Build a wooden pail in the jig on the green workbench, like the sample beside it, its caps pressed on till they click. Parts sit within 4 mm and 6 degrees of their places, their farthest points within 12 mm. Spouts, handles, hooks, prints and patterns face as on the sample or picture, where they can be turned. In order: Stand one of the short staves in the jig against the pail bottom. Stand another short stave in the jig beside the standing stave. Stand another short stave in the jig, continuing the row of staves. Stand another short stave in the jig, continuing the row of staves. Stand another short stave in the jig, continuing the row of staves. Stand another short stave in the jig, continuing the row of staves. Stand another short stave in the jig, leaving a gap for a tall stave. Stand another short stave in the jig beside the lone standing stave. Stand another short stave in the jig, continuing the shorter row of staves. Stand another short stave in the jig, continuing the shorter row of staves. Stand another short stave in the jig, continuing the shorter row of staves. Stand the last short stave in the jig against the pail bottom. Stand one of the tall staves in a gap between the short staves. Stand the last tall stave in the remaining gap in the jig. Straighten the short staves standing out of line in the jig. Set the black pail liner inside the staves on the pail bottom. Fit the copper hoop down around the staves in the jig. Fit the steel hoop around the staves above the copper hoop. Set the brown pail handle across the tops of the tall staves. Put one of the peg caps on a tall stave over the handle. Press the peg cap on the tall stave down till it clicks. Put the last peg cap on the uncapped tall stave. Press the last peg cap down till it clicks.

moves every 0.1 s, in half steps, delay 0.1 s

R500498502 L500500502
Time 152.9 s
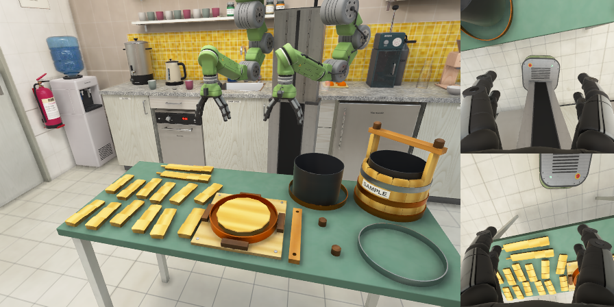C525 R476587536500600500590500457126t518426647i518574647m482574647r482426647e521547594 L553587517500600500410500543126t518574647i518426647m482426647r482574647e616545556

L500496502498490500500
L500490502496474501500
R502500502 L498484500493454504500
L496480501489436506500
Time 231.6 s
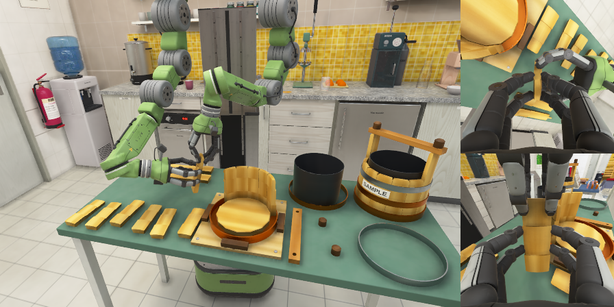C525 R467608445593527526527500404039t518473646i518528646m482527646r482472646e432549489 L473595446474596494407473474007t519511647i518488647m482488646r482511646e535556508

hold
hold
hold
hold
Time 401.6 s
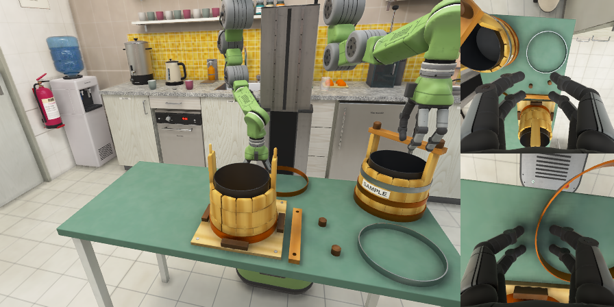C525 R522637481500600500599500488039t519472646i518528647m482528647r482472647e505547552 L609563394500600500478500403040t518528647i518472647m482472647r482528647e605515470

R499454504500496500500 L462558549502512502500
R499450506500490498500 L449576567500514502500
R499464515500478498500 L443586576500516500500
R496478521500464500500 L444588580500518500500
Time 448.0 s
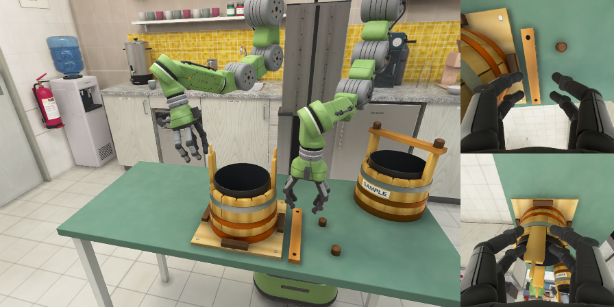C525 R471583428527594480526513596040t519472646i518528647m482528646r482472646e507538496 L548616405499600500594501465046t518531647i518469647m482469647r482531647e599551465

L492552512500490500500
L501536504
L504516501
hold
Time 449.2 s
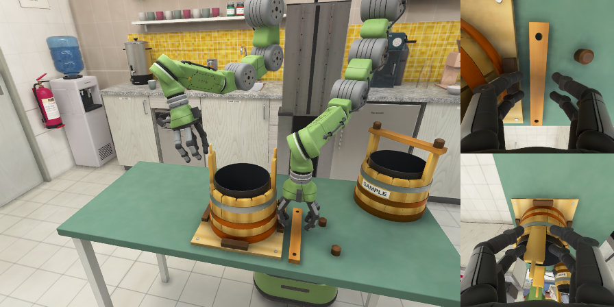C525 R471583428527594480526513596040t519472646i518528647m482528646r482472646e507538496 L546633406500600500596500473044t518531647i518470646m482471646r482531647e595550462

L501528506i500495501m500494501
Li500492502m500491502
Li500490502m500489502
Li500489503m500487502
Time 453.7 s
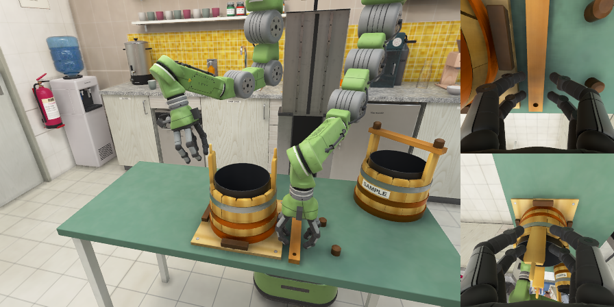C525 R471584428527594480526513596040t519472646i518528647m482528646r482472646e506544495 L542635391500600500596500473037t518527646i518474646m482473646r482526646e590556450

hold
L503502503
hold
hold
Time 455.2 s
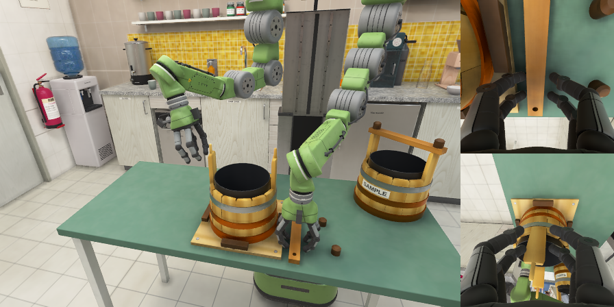C525 R471584428527594480526513596040t519472646i518528647m482528646r482472646e506544495 L542638391500600500596500473034t518525646i518475646m482474646r482525646e589556450

L504502501500498498500t500495500i500505500m500505500r500496500
Lt500495500i500505500m500505500r500496500
L505500503500500500500t500498500i500500501r500496500
Lt500497499i500504499m500504499r500496499
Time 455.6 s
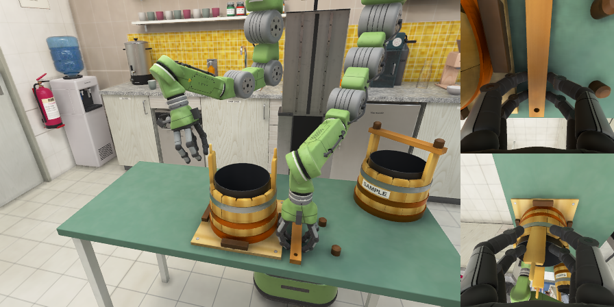C525 R471584428527594480526513596040t519472646i518528647m482528646r482472646e506544495 L542638391500600500597499474026t518521647i518478647m482478647r482522647e589555449

Lt500490496i500515495m500514495r500486495
Lt500483493i500524490m500523490r500477490
L502500502t500481492i500527488m500526488r500474489
Lt500482493m500525489
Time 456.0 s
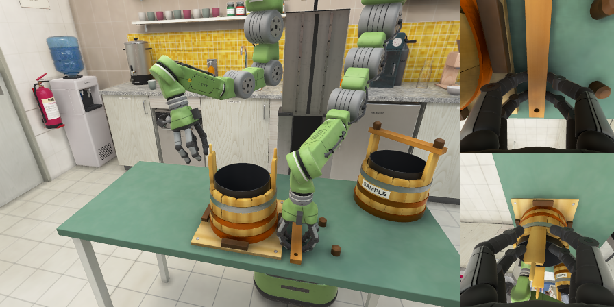C525 R471584428527594480526513596040t519472646i518528647m482528646r482472646e506544495 L543638391500600500596500474024t518519646i518480646m482480646r482520646e589555450

Lr500476490
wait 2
L502494502
L502474502
L503448503500502500500
L506424509500514500500
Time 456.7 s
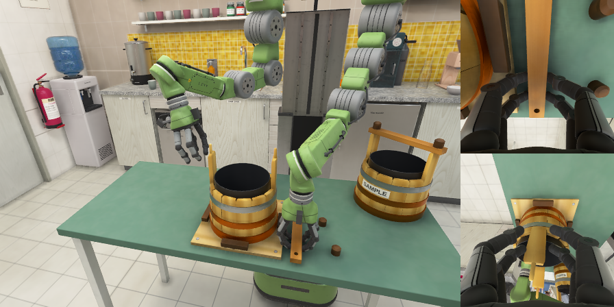C525 R471584428527594480526513596040t519472646i518528647m482528646r482472646e506544495 L543637391500600500596500474023t518519646i518480646m482480646r482520646e589556450

L511408514500532500500
L515404521502554500500
L520406526502570500500
L521408528502580500500
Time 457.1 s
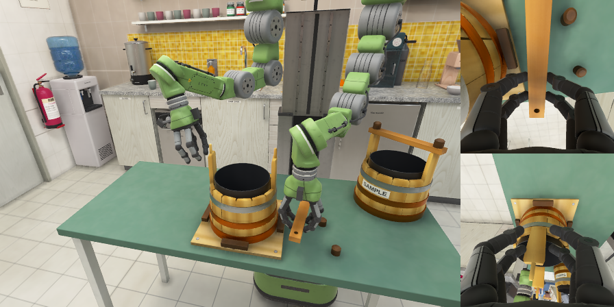C525 R471584428527594480526513596040t519472646i518528647m482528646r482472646e506544495 L544619393500600499588500453023t518519646i518480646m482480646r482520646e592559454

L521406528502584498500
L521404530502586498500
L521406530502586498500
L521406532502586500500
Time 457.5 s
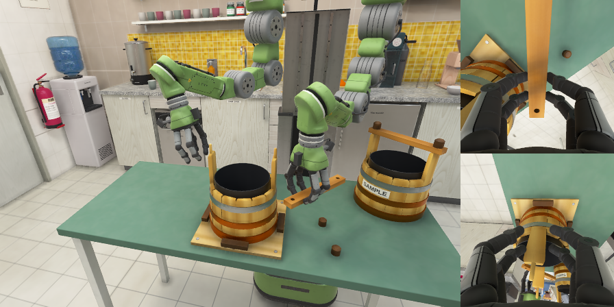C525 R471584428527594480526513596040t519472646i518528647m482528646r482472646e506544495 L548600399500600499547499412023t518519646i518480646m482480646r482520646e595558458

L522408534502584500500
L515422542502576498500
L506444556502564498500
L490478576502542500500
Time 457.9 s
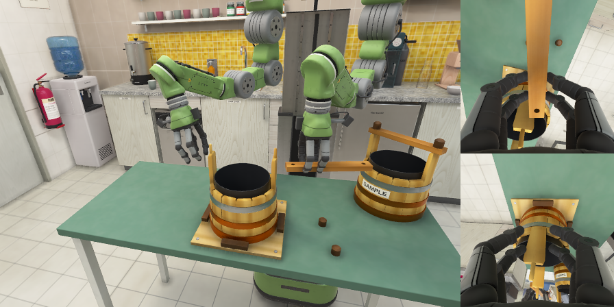C525 R471584428527594480526513596040t519472646i518528647m482528646r482472646e506544495 L552582406500600499491499400023t518519646i518480646m482480646r482520646e598547462

L477510591502522500500
L465542602502500498500
L459560601502482500500
R502498502 L451562593502476500500
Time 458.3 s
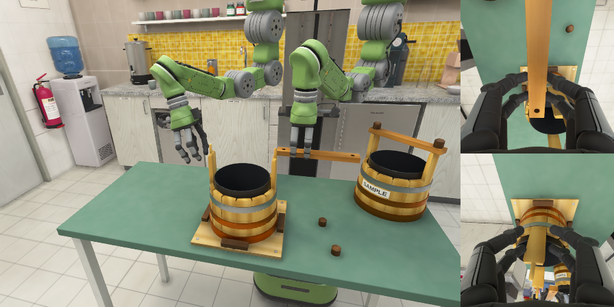C525 R471584428527594480526513596040t519472646i518528647m482528646r482472646e506544495 L547582424500600499472500404023t518519646i518480646m482480646r482520646e600548473

L445548578500478500500
L437516549500484500500
L434482517
L429444483502504502500
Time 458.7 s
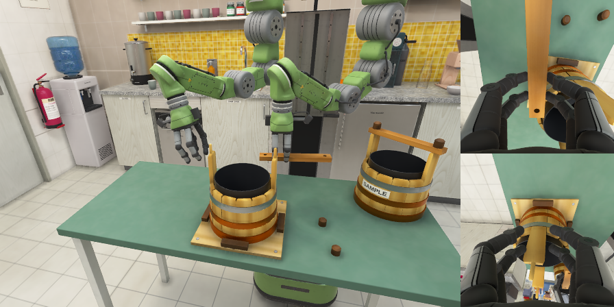C525 R471584428527594480526513596040t519472646i518528647m482528646r482472646e506544495 L535592440501600499487500401023t518519646i518480646m482480646r482520646e596557478

L429420458500510502500
L431404446500514502500
L439408446500514502500
L456426457498512502500
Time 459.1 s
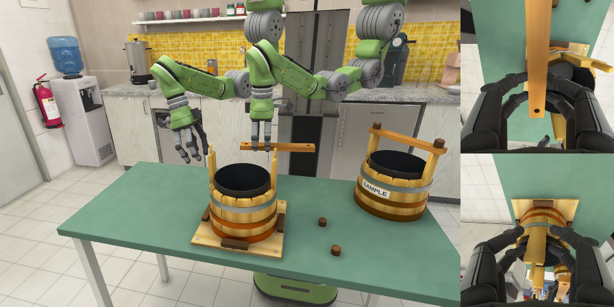C525 R471584428527594480526513596040t519472646i518528647m482528646r482472646e506544495 L519578433501600500482501402023t518519646i518480646m482480646r482520646e581542470

L471448472498508502500
L489472486
L499486496498502502500
hold
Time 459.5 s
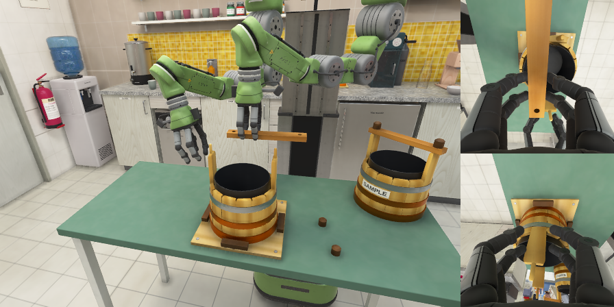C525 R471584428527594480526513596040t519472646i518528647m482528646r482472646e506544495 L512566426501600501476501403023t518519646i518480646m482480646r482520646e573531464

hold
R490496510 L485500497
R476494522 L468502493e471486488
R466492530 L454502488e464474485
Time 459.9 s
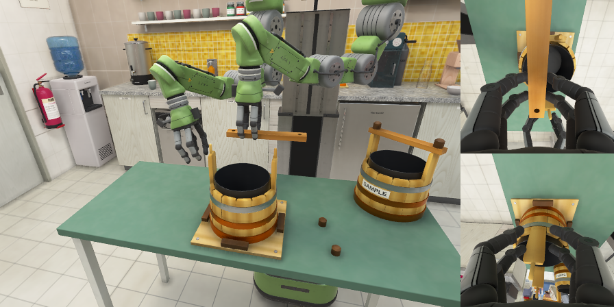C525 R470584429527594480526513596040t519472646i518528647m482528646r482472646e506544495 L511566425500600500476500403023t518519646i518480646m482480646r482520646e572531464

R460492533 L450502486498500500500e464468483
R461492535 L450502486
R462490533 L454500488
R468492530 L467504491
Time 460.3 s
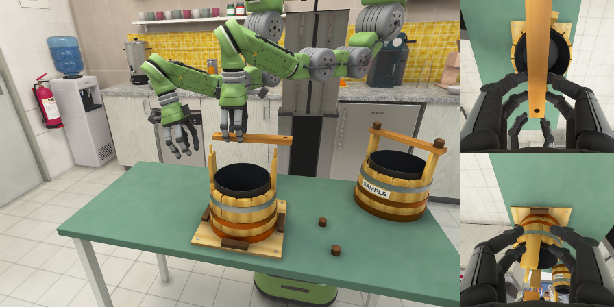C525 R462583435527594480526513596040t519472646i518528647m482528646r482472646e502543496 L500567422501600500475500403023t518519646i518480646m482480646r482520646e564525461

R475494524 L483508496
R487496515 L496508499
L502500502
hold
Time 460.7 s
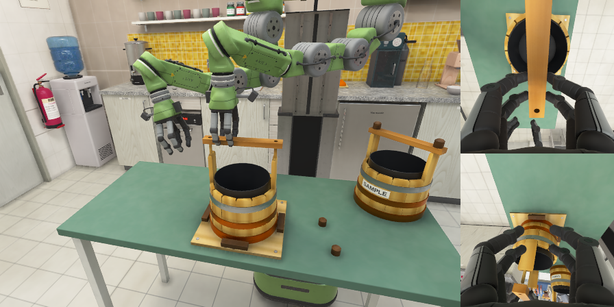C525 R456582440527594480526513596040t519472646i518528647m482528646r482472646e499541497 L494569420500600500476500403023t518519646i518480646m482480646r482520646e560521459

L505498503498500500500
hold
hold
hold
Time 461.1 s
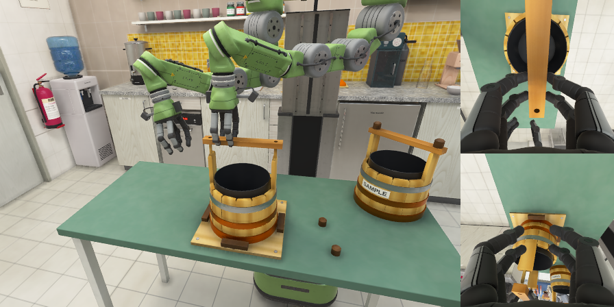C525 R456582440527594480526513596040t519472646i518528647m482528646r482472646e499541497 L494569420500600499476499403023t518519646i518480646m482480646r482520646e560522459

hold
R504494501
R504492501 L506496501
R502494502
hold
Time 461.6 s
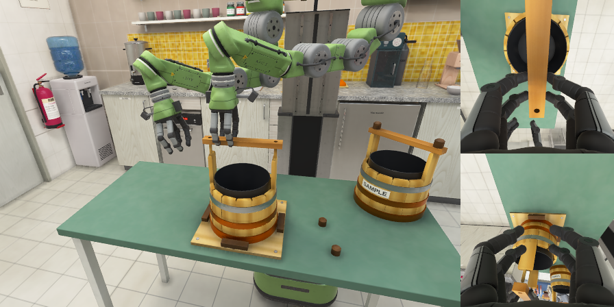C525 R456581440527594480526513596040t519472646i518528647m482528646r482472646e499541497 L494569420500600499476499403023t518519646i518480646m482480646r482520646e560522459

hold
L503506503
L503512503
L505516503
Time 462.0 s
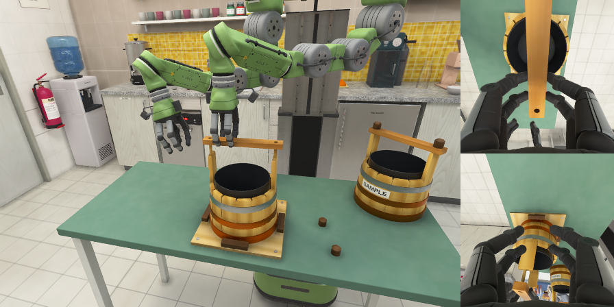C525 R456581440527594480526513596040t519472646i518528647m482528646r482472646e499540497 L495570420500600499476499403023t518519646i518480646m482480646r482520646e560522459

L505514503
L505518503
L503520503
L505522503
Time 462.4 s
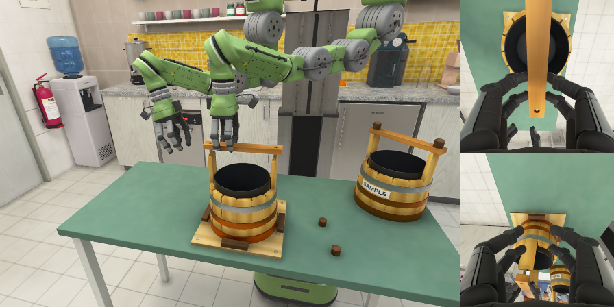C525 R456581440527594480526513596040t519472646i518528647m482528646r482472646e499540497 L495574420500600499476499403023t518519646i518480646m482480646r482520646e561524460

L505520503
L504512501
hold
hold
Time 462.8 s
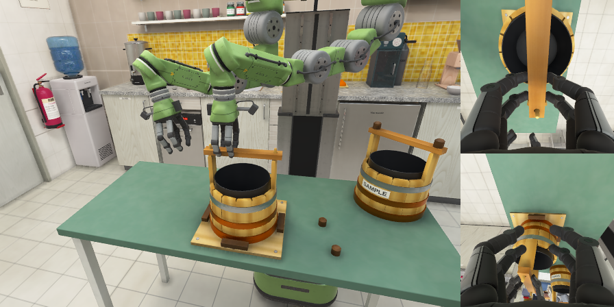C525 R456581440527594480526513596040t519472646i518528647m482528646r482472646e499540497 L495577420500600499476499403023t518519646i518480646m482480646r482520646e561527460

hold
Lt500491497i500513496m500513496r500487496
Lt500500499i500501500m500501500r500499500
Lt500501500i500499500m500499500r500501500
Lt500501500i500499500m500499500r500501500
Lt500501500i500498500m500498500r500502500
Lt500502500i500498500m500498500r500502500
Lt500506500i500494500m500494500r500506500
Li500495500r500505500
hold
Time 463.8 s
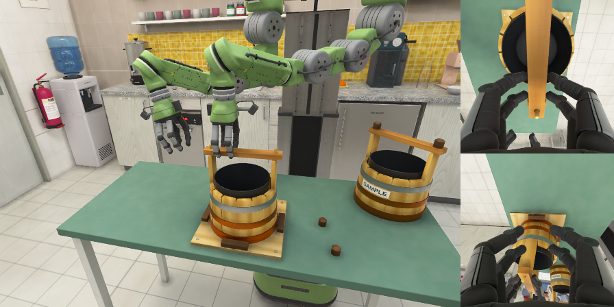C525 R456581440527594480526513596040t519472646i518528647m482528646r482472646e499540497 L495578420500600499476499403032t518524646i518476646m482476646r482524646e561527460

hold
L505486503500502500500
L505462503
L506450509500508500500
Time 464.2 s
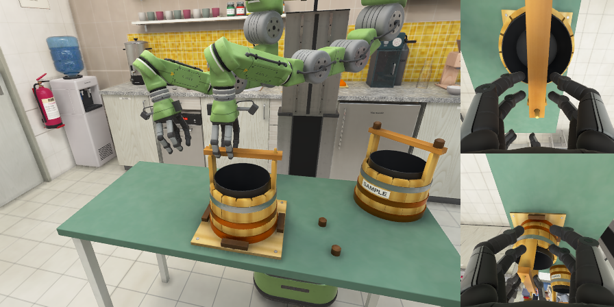C525 R456581440527594480526513596040t519472646i518528647m482528646r482472646e499540497 L495577420500600499475499403039t518528646i518472646m482472646r482528646e561526460

L512456518500522500500
L521472532500542500500
L528482545500562500500
L535488556500576500500
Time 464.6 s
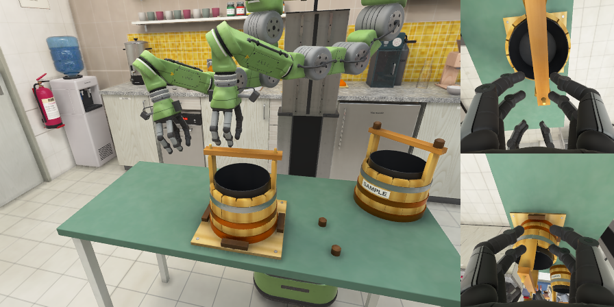C525 R456581440527594480526513596040t519472646i518528647m482528646r482472646e499540497 L496568424500600499460499408039t518528646i518472646m482472646r482528646e562524462

L538490561502582498500
L545498566502584498500
L557514573502582498500
Re498502498 L573536578502570498500e574526555
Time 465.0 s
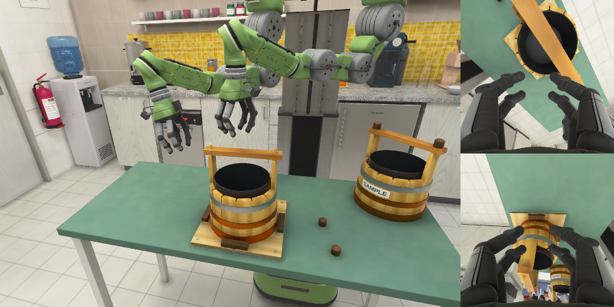C525 R456581440527594480526513596040t519472646i518528647m482528646r482472646e499540497 L504567436499600499417499445039t518528646i518472646m482472646r482528646e570527470

L585556578500552498500
L590572572500532498500
L590586564502512498500
L589592558502500498500
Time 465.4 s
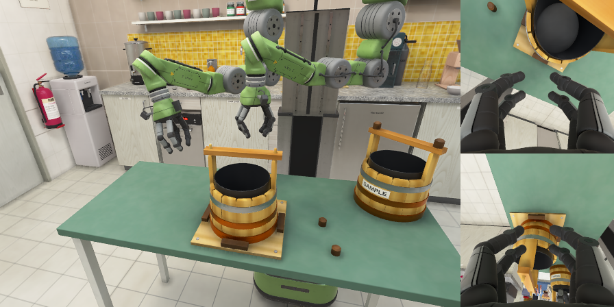C525 R456581440527594480526513596040t519472646i518528647m482528646r482472646e499541497 L520577451499600499402499481039t518528646i518472646m482472646r482528646e588537482

L590598554502494498500
L592598545
L594598535502504500500
L594592516502518500500
